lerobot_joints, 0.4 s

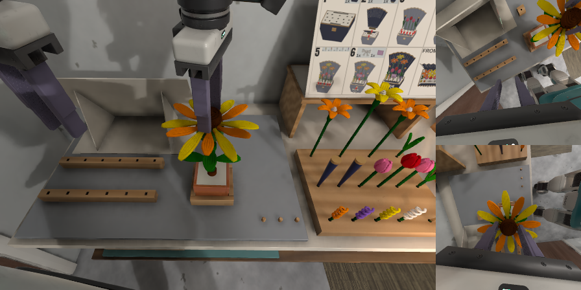R joints 123 -7 -110 68 -51 82 162, 443 86 1064, 0 0 -100, -100 10 0, 56. L joints 147 66 -121 121 -60 99 41, 335 300 1103, 0 0 -100, -17 -98 0, 38. Torso joints 367. Base. Head 11 50. Camera 146 14 1332, 64 12 -76, 18 -98 0
{"right_j1.pos": 122.7, "right_j2.pos": -7.3, "right_j3.pos": -110.3, "right_j4.pos": 68.3, "right_j5.pos": -50.6, "right_j6.pos": 82.3, "right_j7.pos": 162.4, "right_grip.pos": 44, "left_j1.pos": 147.1, "left_j2.pos": 66.2, "left_j3.pos": -120.5, "left_j4.pos": 120.6, "left_j5.pos": -60.4, "left_j6.pos": 99.0, "left_j7.pos": 40.8, "left_grip.pos": 30, "t1.pos": 366.6, "forward.pos": 0.0, "left.pos": 0.0, "turn_left.pos": 0.0, "pan.pos": 10.6, "tilt.pos": 49.7}

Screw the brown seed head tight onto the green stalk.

{"right_j1.pos": 118.7, "right_j2.pos": -6.1, "right_j3.pos": -104.5, "right_j4.pos": 68.4, "right_j5.pos": -57.0, "right_j6.pos": 85.8, "right_j7.pos": 124.1, "right_grip.pos": 44, "left_j1.pos": 147.1, "left_j2.pos": 66.2, "left_j3.pos": -120.5, "left_j4.pos": 120.7, "left_j5.pos": -60.4, "left_j6.pos": 99.1, "left_j7.pos": 40.8, "left_grip.pos": 30, "t1.pos": 366.6, "forward.pos": 0.0, "left.pos": 0.0, "turn_left.pos": 0.0, "pan.pos": 10.6, "tilt.pos": 49.7}
